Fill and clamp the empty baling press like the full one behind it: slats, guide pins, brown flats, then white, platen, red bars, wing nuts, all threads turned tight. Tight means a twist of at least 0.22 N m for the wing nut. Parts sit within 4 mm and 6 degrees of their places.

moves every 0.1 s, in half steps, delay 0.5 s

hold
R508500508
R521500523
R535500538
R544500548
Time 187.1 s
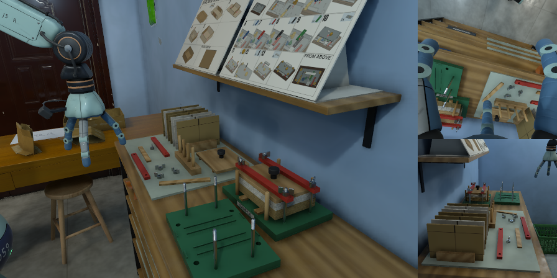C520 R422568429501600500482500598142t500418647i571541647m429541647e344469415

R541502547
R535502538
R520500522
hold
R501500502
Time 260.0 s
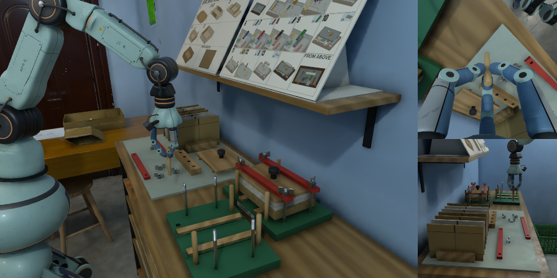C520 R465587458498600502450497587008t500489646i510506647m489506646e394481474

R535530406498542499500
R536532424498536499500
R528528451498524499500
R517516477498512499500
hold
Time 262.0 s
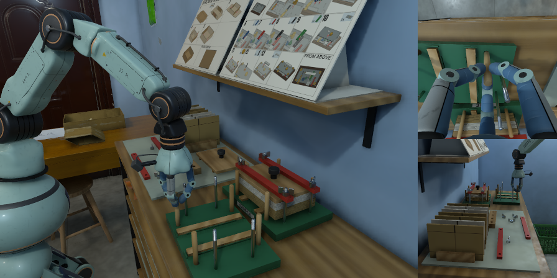C520 R476601416498600501512500599008t500489646i510506647m489506646e410497453

R500516500
R500512500t500504498i494497497m505497498
Rt500501499i498499499m502499499
Rt500499500i501501500m499501500
Rt500497500i503502500m497502500
Rt500495500i504502500m496502500
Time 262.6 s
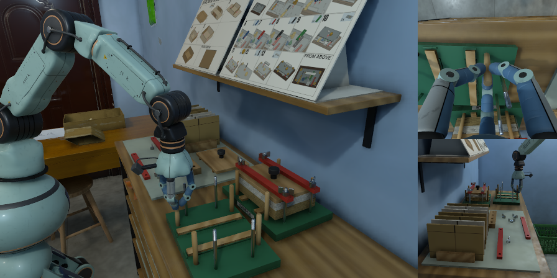C520 R476603416498600501512500599008t500489646i510506647m489506646e411498452

Rt500493500i506503500m494503500
Rt500495500m497502500
Ri503502500
hold
hold
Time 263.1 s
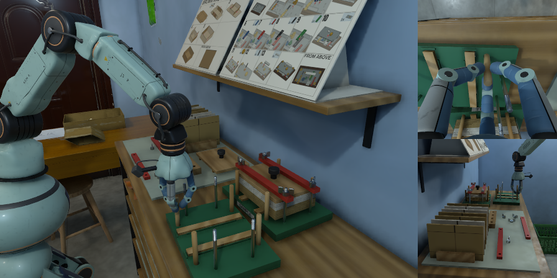C520 R476604416498600501512500599014t500485646i513507647m486508647e411498452

hold
R500474500
R501444504500502500500m499500500
R503426526501516498500
R505426550505534497500
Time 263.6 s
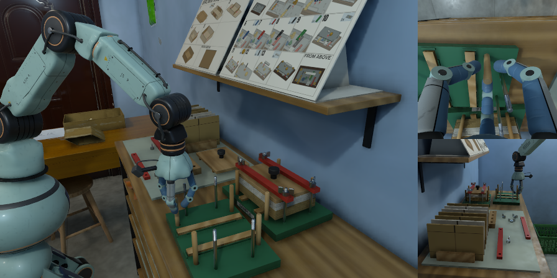C520 R476604416498600501512500599023t500481646i517510647m483510647e411498452

R506438575507548496500
R505454590507556496500
R504468602510558497500
R503480605510558497500
R504490607510558497500
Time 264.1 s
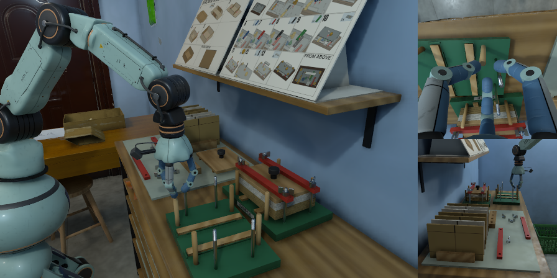C520 R476590422500600502524498597024t500481646i517510647m483510647e406492456

R501494605510558499500
R502496607510558499500
R501498605510556499500
R499500606512558499500
R500502608512558499500
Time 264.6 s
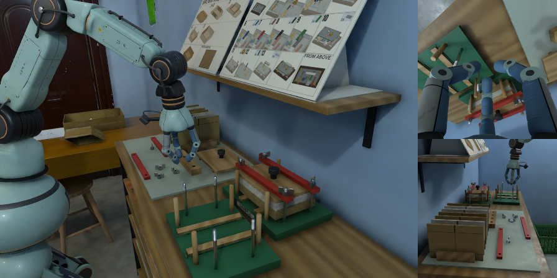C520 R478582452507599509574489566024t500481646i517510647m482510647e398484468

R499502606512556497500
R499502606512556497500
R500502608512556499500
R502502607512556499500
R500502608514556498500
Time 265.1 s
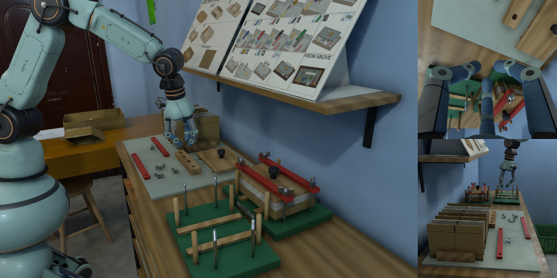C520 R478581482514598513597484517024t500481646i517510647m482510647e393481479

R499502606516554498500
R499502606516554498500
R499502606516554498500
R499500606516554498500
R499498606518552497500
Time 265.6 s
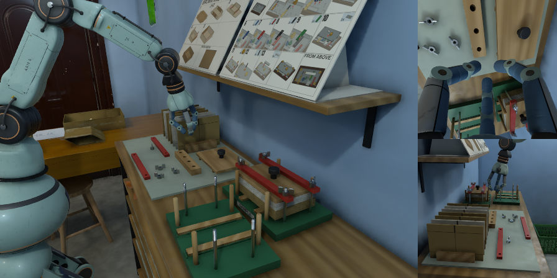C520 R479582512523596514592483464024t500481646i517510647m482510647e389480488

R500496608518550499500
R499494604518548499500
R500496585516540500500
R499498558513528501500
R500498531508516500500
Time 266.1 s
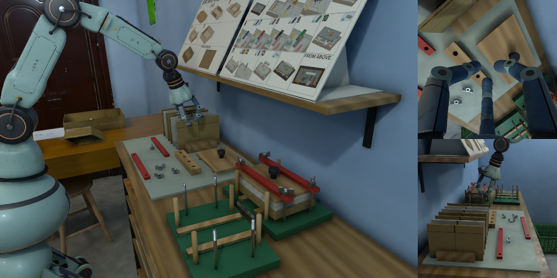C520 R479582541532594514563491423024t500481646i517510647m482510647e389483498

hold
R500500500
hold
hold
hold
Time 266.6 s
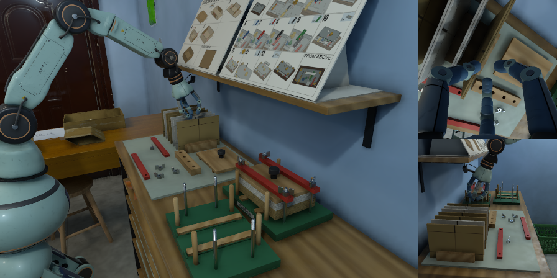C520 R479581558536592515539500408024t500481646i517510647m482510647e391486506

hold
R501500498
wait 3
R503516503500498500500
R505532505
R508538506498498501500
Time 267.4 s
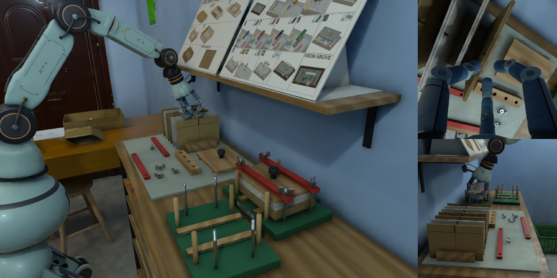C520 R479581558536592516539500408024t500481646i517510647m482510647e391486505

R510534506
R512532505
R511528503
R507516502
hold
hold
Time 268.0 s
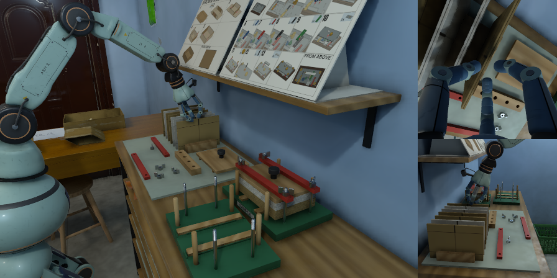C520 R481588559535592515541500409024t500481646i517510647m482510647e394490508

Rt500505500i495497500m505498500
hold
Rt500505500i495497500m505498500
Rt500505500i494497499m505497500
Rt500505500i494497499m505497500
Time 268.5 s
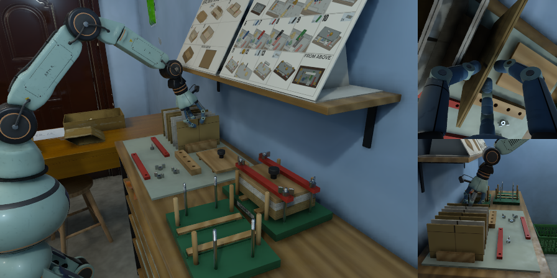C520 R482592559535592515541500409023t500481646i517510647m483510647e396492509

Rt500499500m505497500
Rt500499499i495496499m500499499
Ri495496499
hold
Rt500504498i497497497m505497498
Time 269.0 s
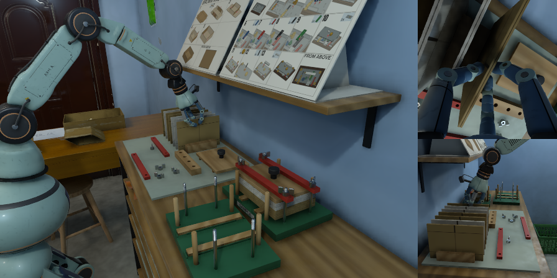C520 R482592559535592515541500409010t500487647i510507647m489507647e396492509

Rt500509496i493494494m511494495
Rt500512494i488492491m515492492
Rt500512495m512492493
Rt500511495m512492493
hold
hold
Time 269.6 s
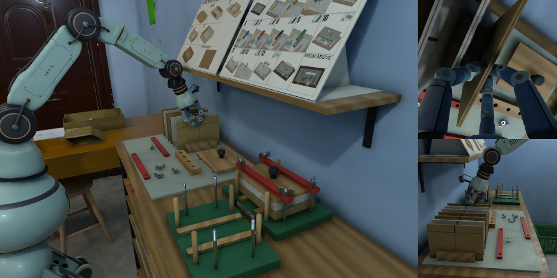C520 R482592559535592515541500409006t500485647i506505646m491505646e396492509

R486476495
R471454485
R450442468502500499500
R440442452506504498500
R453454426511512495500
R476472403515518494500
R493480394517524495500
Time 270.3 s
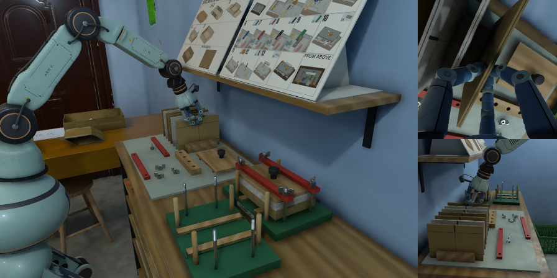C520 R480588559535592515541500409003t500486646i506504646m494504646e393488507

R498482393518528497500
R505482393518530497500
R509484394516530498500
R511484394516532498500
R515484393516534498500
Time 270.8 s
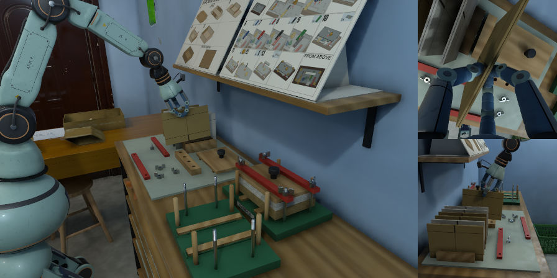C520 R470576537542588521529509405003t500486646i506504646m494504646e376475492

R515484394518534497500
R517486394517534495500
R519488392517534495500
R519488393519534495500
R518488396519534493500
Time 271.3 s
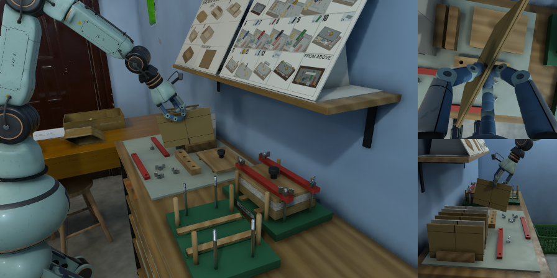C520 R472571507551583522501525403003t500486646i506504646m494504646e368471484

R519490393519536493500
R520492395519534493500
R522492395518534491500
R522494395520534489500
R522498397520534489500
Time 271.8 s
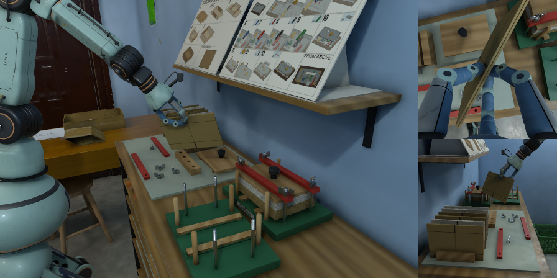C520 R477567481560577520476542412003t500486646i506504646m494504646e368471480

R522500395520534489500
R522500395520534489500
R519504393518534489500
R520508395516532490500
R518514398514532490500
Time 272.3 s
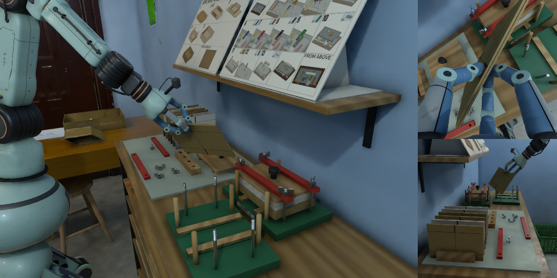C520 R483565448573567512454561436003t500486646i506504646m494504646e375472473

R515518401512530491500
R511518418509524494500
R507516440505518497500
R504508470501510498500
hold
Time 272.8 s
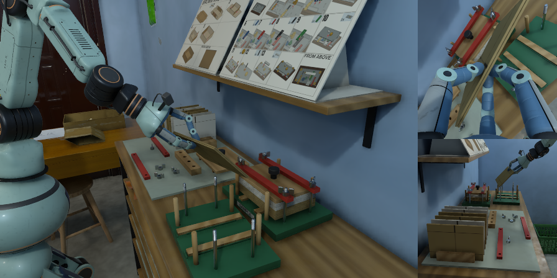C520 R488566422580559501446574461003t500486646i506504646m494504646e384477462

hold
hold
R500500500
hold
R500512500
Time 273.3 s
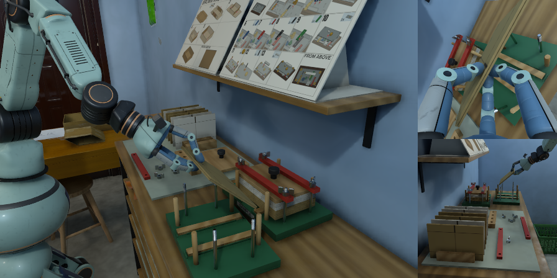C520 R490570405582556491444579475003t500486646i506504646m494504646e388480456

R504532501502500501500
R506556500505500503500
R506578500
R507586502
R505582503
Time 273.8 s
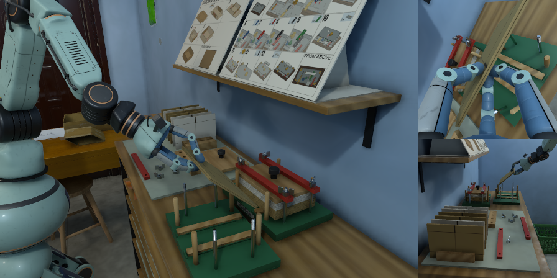C520 R490572405582556491443579475003t500486646i506504646m494504646e389480455

R503566503
R503542503
R501522502t500506497i494496496m506496496
Rt500501500i499500500m501500500
R498500499t500498500i502501500m498501500
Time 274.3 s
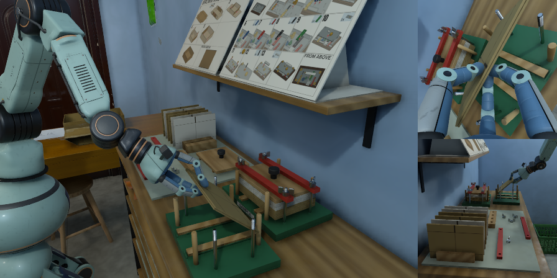C520 R492593405581557492442578476003t500486646i506504646m494504646e399489449

Rt500496500i503502500m496502500
R499498496504494501500t500494499i508504500m492504500
R498496494513482503500t500494499i508504500
R496496493520474505500t500499500m494503501
R496500493522474506500i504501501
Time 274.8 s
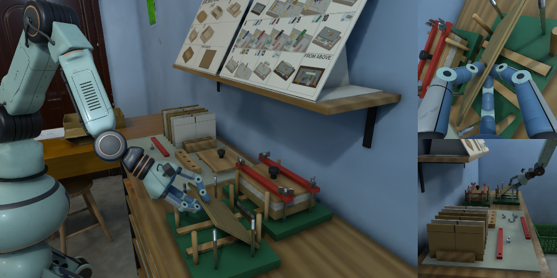C520 R492597405582557492443578476007t500484647i507505646m493506646e403492447

R496500493520476507500
R496500493518476506500t500501500
R487514491516480500500m499500500
R474538488515490488500
R472554489511496480500
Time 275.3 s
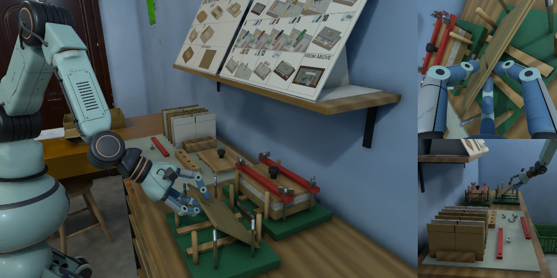C520 R492596405579560515444580477022t500480646i515509646m485510646e402495440

R477558490506500484500
R479552491504500491500
R480542493502500493500
R477530492
R475516490
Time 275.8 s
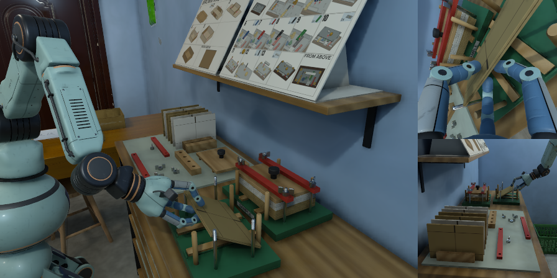C520 R486605402580551532453586482022t500481646i516509647m484510647e404504428

R484508494
R501502502
R509500504
R507500502
hold
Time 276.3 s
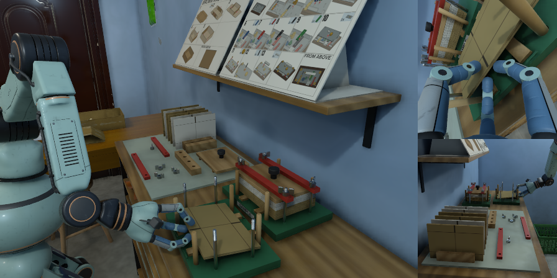C520 R481613400582547532456588483022t500481646i516509647m484510647e405511421

hold
R480482493
R460462488500498500500t500499500i501501500m499500500
R446448506494492502500
R441444534487484506500
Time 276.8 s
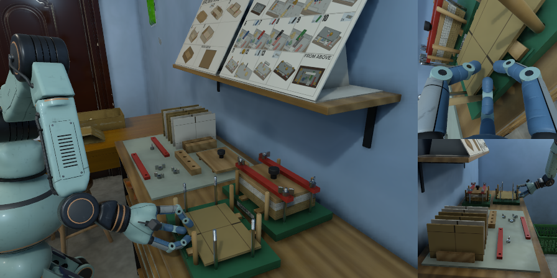C520 R481613401582547532456588483022t500481646i516509647m484510647e405511421

R447446564482478509500
R458454584480474511500
R470462597478472512500
R480468603476472512500
R488472604476472511500
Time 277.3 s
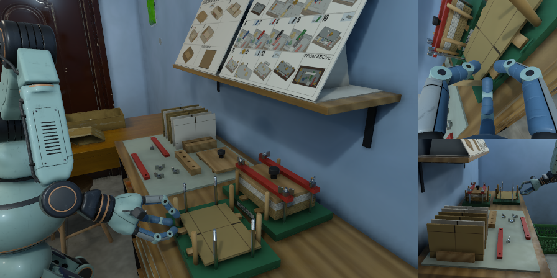C520 R469602404578552535455585473024t500480646i517510647m483510647e397500425

R493476607478472510500
R497478606478472510500
R499480606478474510500
R499482606478474510500
R500484610477474508500
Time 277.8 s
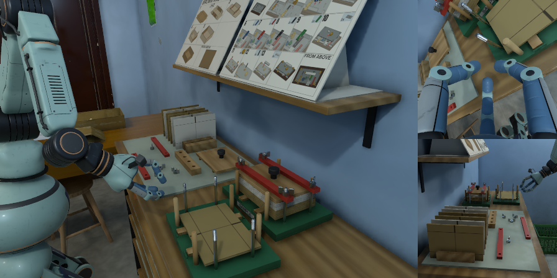C520 R463594429564566539457573448024t500480646i517510647m483510647e390484446

R502484607479474506500
R503484605479474506500
R503486605480474503500
R502486607480474503500
R502486609480476501500
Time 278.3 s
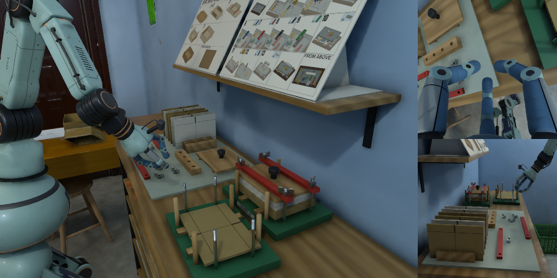C520 R462588461547580536468554422024t500480646i517510647m483510647e382476468

R502488607481476499500
R500490608483474498500
R501490605483474498500
R502490607483474498500
R500492608484476496500
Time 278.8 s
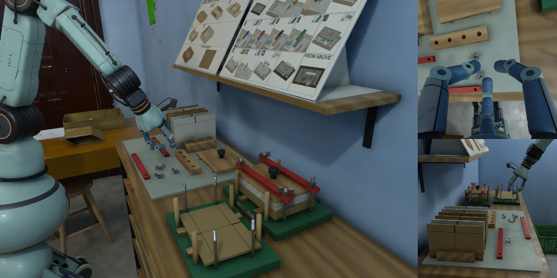C520 R463585491537588529487536407024t500480646i517510647m483510647e375473480

R500492608484476496500
R500492608486478495500
R502494607486480495500
R502494609486480493500
R504494609488480495500
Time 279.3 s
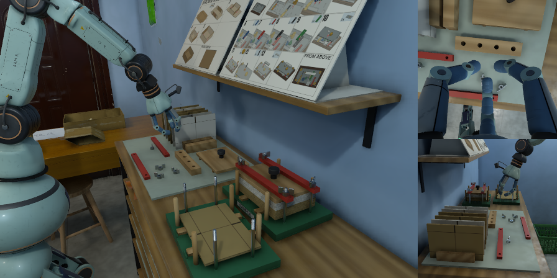C520 R463583518533592523508521403024t500480646i517510647m483510647e374473487

R505496606490484494500
R508498608493486496500
R508500610495488495500
R510502607497490497500
R509504603499492496500
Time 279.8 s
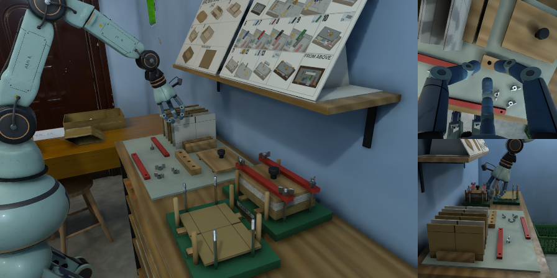C520 R463581547533593516528506404024t500480646i517510647m483510647e379478498

R509504587501494498500
R506502561501496498500
R504500530
R500500508
R500500500
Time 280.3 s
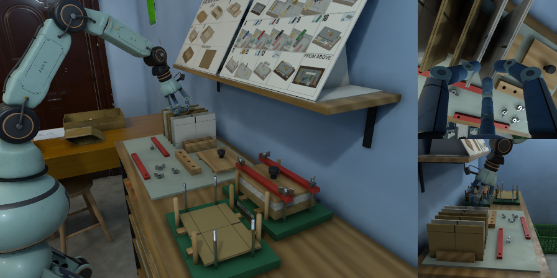C520 R466581577535593514538500407024t500480646i517510647m483510647e387488513

hold
R502502499
R504516501502498499500
R505530503
R507534504500498500500
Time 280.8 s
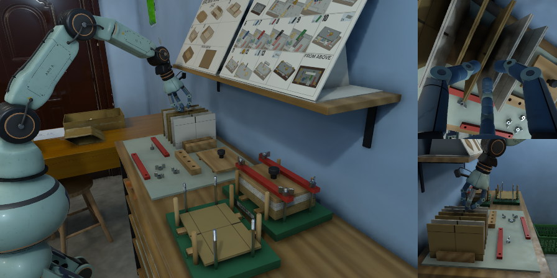C520 R467581585536592515540500408024t500480646i517510647m483510647e388491517

R512534505
R512532505
R510526506
R505514503
hold
R500500500
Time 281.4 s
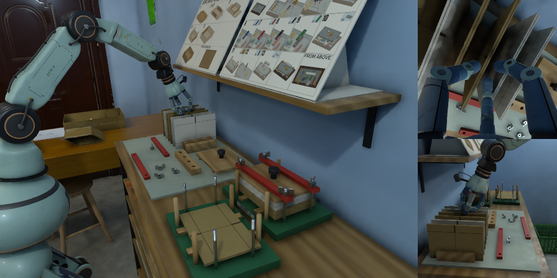C520 R468587586536592516541500409024t500480646i517510647m483510647e391495519

Rt500505500i495497500m504497500
hold
Rt500505500i495497500m505498500
Rt500505500i495497499m505498500
Rt500505500i495497499m505498500
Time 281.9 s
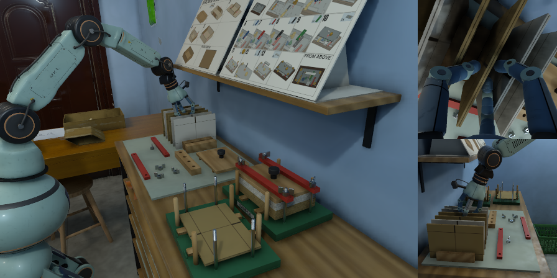C520 R470592587536592516541500409024t500480646i517510647m483510647e393497521

Rt500499500i495497500m505497500
Rt500499500i500499500m505496500
Rm505496499
Rt500502499i498498499m502498499
Rt500507497i492495496m506496495
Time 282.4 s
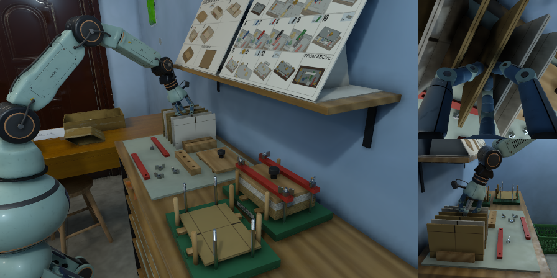C520 R470592587536592516541500409010t500486647i511507647m489507647e393497521

Rt500511495i487492493m511493492
Rt500513494i486492492m513491491
Ri488492492m512492492
hold
Ri488492492
Rm511492493
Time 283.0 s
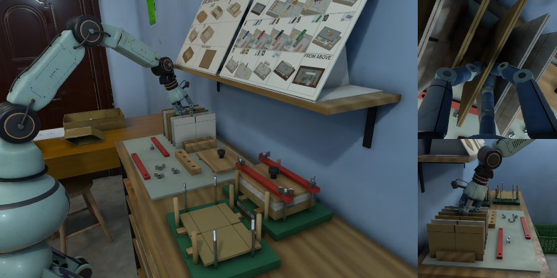C520 R470592587536592516541500409003t500486647i506504646m494504646e393497521

hold
R498496499
R488480493
R472466487
R441468474
R416476462
R405480455
R401484454
R401484454
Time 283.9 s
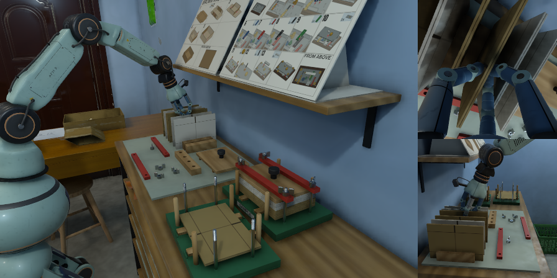C520 R465587585536592516541500409003t500486647i506505646m494505646e390493519

R401484454501500502500
R405482447506498509500
R418480435513500517500m512492492
R449480416516506523500
R480484402518512522500
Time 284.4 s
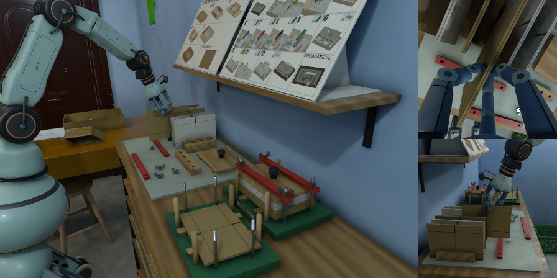C520 R439582573536592517541500409003t500486647i506505646m494504646e374479506

R512488397519520518500
R533490398518524514500
R546492401515526510500
R553494403512528507500
R555496403509530504500
